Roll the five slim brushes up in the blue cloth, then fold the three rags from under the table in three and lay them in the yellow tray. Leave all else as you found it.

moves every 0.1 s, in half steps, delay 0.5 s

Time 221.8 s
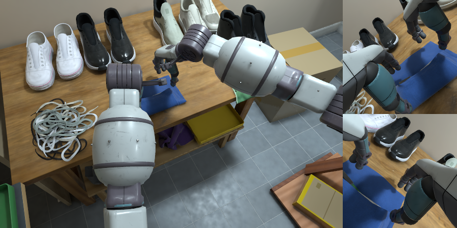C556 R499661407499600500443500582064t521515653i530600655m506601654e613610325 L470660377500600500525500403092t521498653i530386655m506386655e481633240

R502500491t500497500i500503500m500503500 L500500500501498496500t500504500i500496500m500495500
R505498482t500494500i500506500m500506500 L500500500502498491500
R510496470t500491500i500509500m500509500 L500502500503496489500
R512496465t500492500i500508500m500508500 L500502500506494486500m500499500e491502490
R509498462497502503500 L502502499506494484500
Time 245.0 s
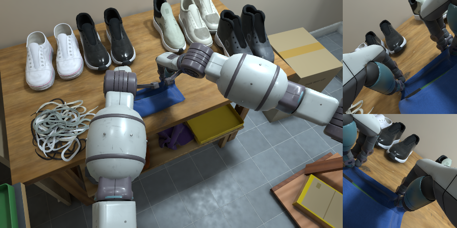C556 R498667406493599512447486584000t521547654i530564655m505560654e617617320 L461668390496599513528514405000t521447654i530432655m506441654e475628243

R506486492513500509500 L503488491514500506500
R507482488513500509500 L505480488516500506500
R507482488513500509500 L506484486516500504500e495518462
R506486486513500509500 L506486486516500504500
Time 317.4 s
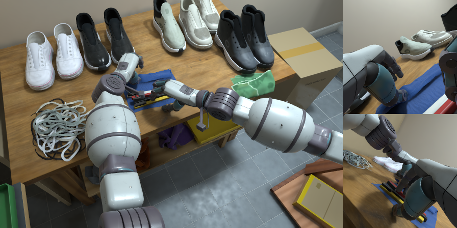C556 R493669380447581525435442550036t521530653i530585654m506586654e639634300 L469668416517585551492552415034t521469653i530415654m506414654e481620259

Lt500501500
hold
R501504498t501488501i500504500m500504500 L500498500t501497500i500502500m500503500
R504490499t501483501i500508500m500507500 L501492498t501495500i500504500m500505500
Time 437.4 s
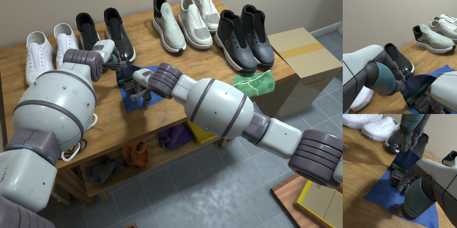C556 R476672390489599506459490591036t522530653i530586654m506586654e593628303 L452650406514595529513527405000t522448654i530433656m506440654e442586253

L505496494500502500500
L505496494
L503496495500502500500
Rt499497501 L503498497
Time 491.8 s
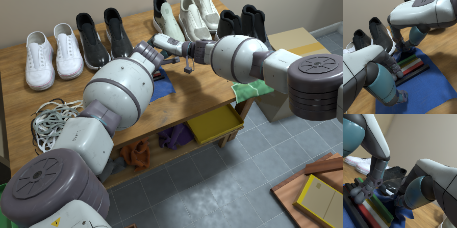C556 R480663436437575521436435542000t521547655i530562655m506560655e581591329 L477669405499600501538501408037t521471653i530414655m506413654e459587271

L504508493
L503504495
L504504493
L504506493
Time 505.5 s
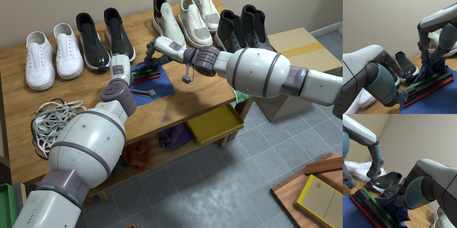C556 R482654423440574531443433547000t521547655i530562655m506560655e619605330 L460656403493583555521556420036t521470653i530414654m505413654e444602242

R508514477507504508500
R508514477507504508500
R510516478506504507500
R507512483504504505500
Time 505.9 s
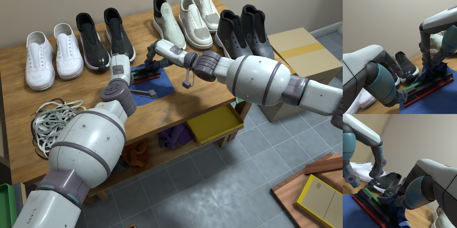C556 R483656420438571535446430547000t521547655i530562655m506559655e620615323 L460656403493583555521555420036t521470653i530414654m505413654e444602242

R503508491503504503500
R502506493
hold
R500500500
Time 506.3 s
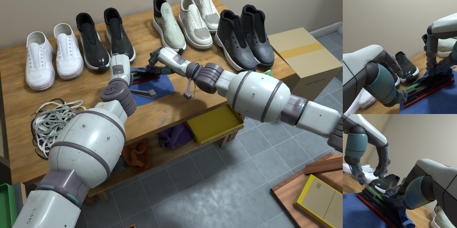C556 R485659415436566540451425545000t521547655i530562655m506559654e621625313 L460656403493583555521555420036t521470653i530414654m505413654e444602242

hold
hold
hold
hold
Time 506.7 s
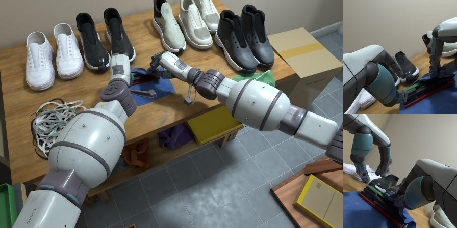C556 R486660414436564542453424545000t521547655i530562655m506559654e620628309 L460656403493583555521556420036t521470653i530414654m505413654e444602242

R501500498 L501500498 B501500500
R502500493 L503500495 B503500500
R503500491 L504500493 B505500500
R503500491 L503500491 B506500500
R507502489 L505502488 B507500500
R508502485 L507500483 B509500500
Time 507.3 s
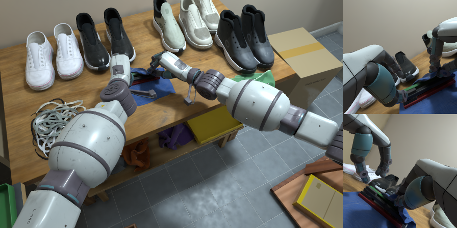C556 R486660414436564542453424545000t521547655i530562655m506559654e620628310 L460656403493583555521556420036t521470653i530414654m505413654e444602242

R509500481 L509500481 B511500500
R510500478 L508500479 B512500500
R510500478 L512502478e490500482 B513500500
R512502476 L512500476e489498483 B514500500
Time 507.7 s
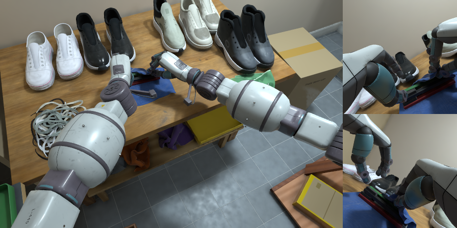C556 R485660414436564542453424545000t521547655i530562655m506559654e621629310 L460655403493583555521556420036t521470653i530414654m505413654e443602242

R513500475 L513500475 B515500500
R515500473 L513502473 B515500500
R514500471 L514502471 B516500500
R514500469 L514500471 B517500500
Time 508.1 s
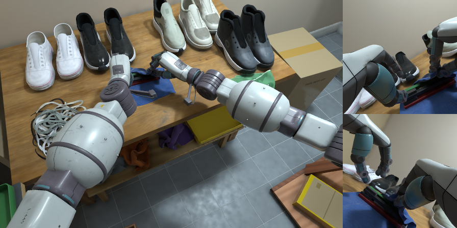C556 R485660413436564542453424545000t521547655i530562655m506559654e622632310 L460655403492583555521556420036t521470653i530414654m505413654e440604242

R514500471 L514500471 B517500500
R512500471 L514502471 B517500500
R512500471 L514502471e491500478 B516500500
R514500471 L514500471e490498480 B516500500
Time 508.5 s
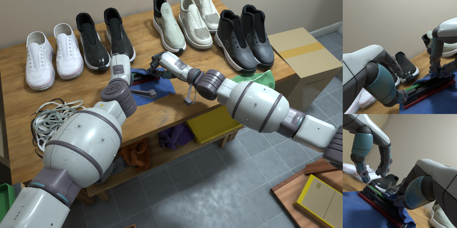C556 R486660414436564542453424545000t521547655i530562655m506559654e623637311 L460656403492583555521556420036t521470653i530414654m505413654e434604243

R514498471501500502500 L514498471 B516500500
R512502471 L515500473 B516500500
R512500476 L512500476 B515500500
R512500478 L510500478 B513500500
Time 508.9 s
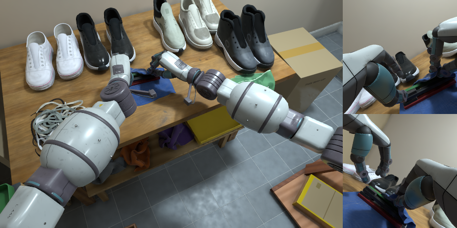C556 R485660414436564542453424545000t521547655i530562655m506559654e624639312 L460656403492583555521556420036t521470653i530414654m505413654e431606244

R512500478 L510500478 B512500500
R510500478 L512500478 B511500500
R507498483 L509500481 B510500500
R506500486 L506500486 B509500500
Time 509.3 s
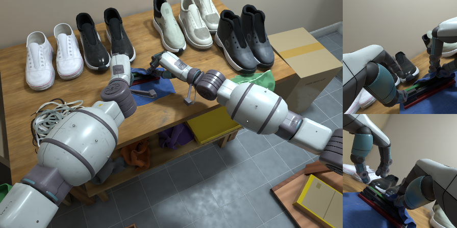C556 R485660414436564542453424545000t521547655i530562655m506559654e624643312 L460655403492583555521556420036t521470653i530414654m505413654e426606246

R507500488 L505500488 B507500500
R506500492 L505500490 B505500500
R504498493 B504500500
L501498498
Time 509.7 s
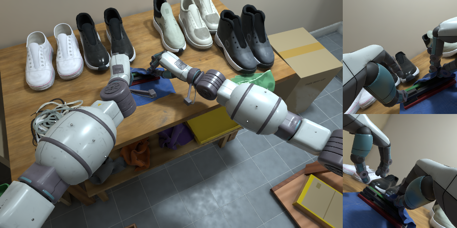C556 R485660414436564542453424545000t521547655i530562655m506559654e625644312 L460655403492583555521556420036t521470653i530414654m505413654e423607247

hold
R500502500
hold
hold
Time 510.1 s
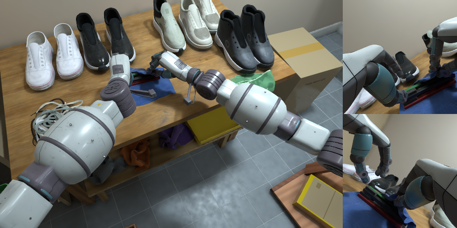C556 R485660414436564542453424545000t521547655i530562655m506559654e625645313 L460656403492583555521555419036t521470653i530414654m505413654e421607248

L500500500
hold
hold
hold
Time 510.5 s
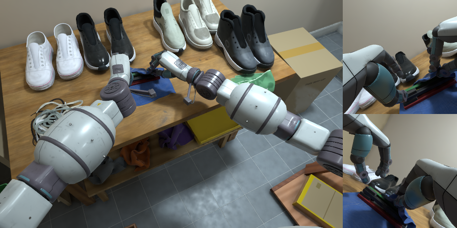C556 R485660414436564542453424545000t521547655i530562655m506559654e625646313 L459656403492583555521556420036t521470653i530414654m505413654e421607248

hold
L499498504496506501500t500502500i500498500m501498500
L498496509490512501500t500504500i500496500m501496500
L498492513484516503500
L498492515482520501500m500498500
L497490518480524502500
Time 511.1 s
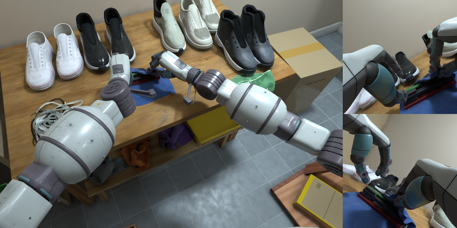C556 R485660414436564542453424545000t521547655i530562655m506559654e625646313 L460656403492583555521556420036t521470653i530414654m505413654e421607248

L494490516478524502500
L497490518478524502500
L497492518480524502500
L499490517480524502500
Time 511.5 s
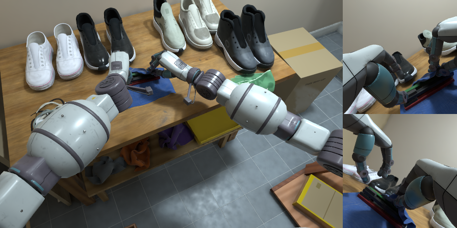C556 R485660414436564542453423545000t521547655i530562655m506559654e625646313 L460655405495586551514551415043t521473653i530410654m506410654e418601252

L499492517478522502500e495380575
L499492517478522502500
L499494517480522502500
L500496515482520501500e528386579
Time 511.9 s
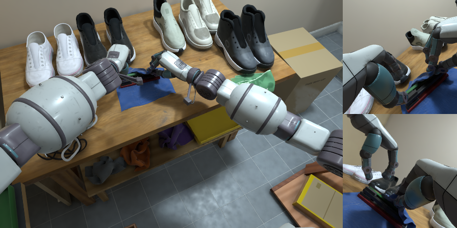C556 R485660414436564542453424545000t521547655i530562655m506559654e625646313 L460654408501593536496536407044t521474653i530410654m506410654e411579265

L498494513484516503500e530414566
L500496513487514504500
L502498514485518506500
L507500517484522509500
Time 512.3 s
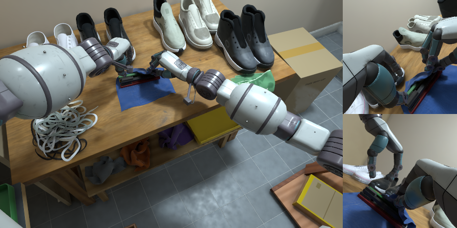C556 R485660414436564542454423544000t521547655i530562655m506559654e625645313 L460653411503597524481524405044t521474653i530410654m506410654e411561276

L510502518482524510500
L510504518484524511500
L510504520484524511500
L511506517484524511500
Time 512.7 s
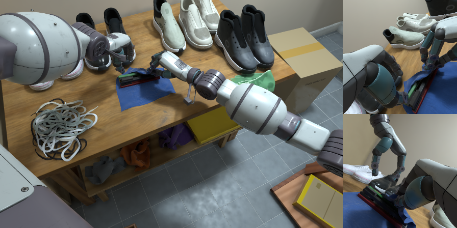C556 R485660414436564542453424545000t521547655i530562655m506559654e625646313 L459652413503599511467512406044t521474653i530410654m506410654e418544291

L511506517484524509500e543514548
L510506518484524511500
L510508518483524511500
L511510516483524511500
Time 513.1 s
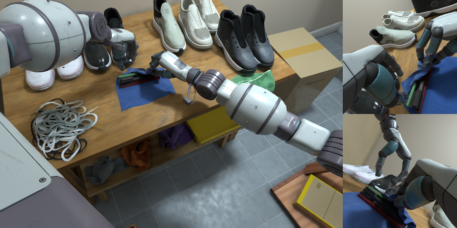C556 R485660414436564542453424545000t521547655i530562655m506559654e625646313 L461652416497600501453499412044t521474653i530410654m506410654e422549296

L508508514484524511500
L508508514484524511500
L511520517487522512500
L516536520489520512500
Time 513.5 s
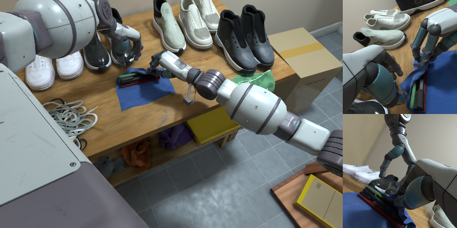C556 R485660414436564542453424545000t521547655i530562655m506559654e625646313 L462654420487599490436484424044t521474653i530410654m506410654e434553307

L515538516493516511500
L512530511496512507500
L504514505499506504500
hold
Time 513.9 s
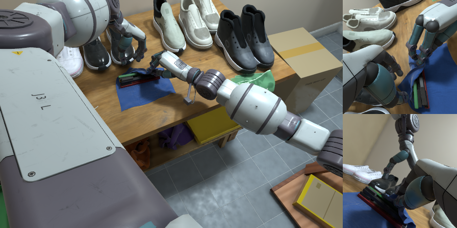C556 R485660414436564542453424545000t521547655i530562655m506559654e625646313 L464656423477596481426471440044t521474653i530410654m506410654e447558317

hold
L500502500
hold
hold
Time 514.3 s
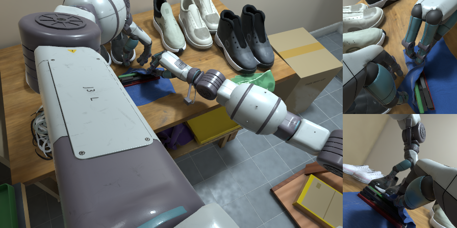C556 R485660414436564542454424545000t521547655i530562655m506559654e625646313 L467663426469593480422463449044t521474653i530410654m506410654e458563322

hold
L500504500500504500500
L501510498500506500500
L501516498500508500500
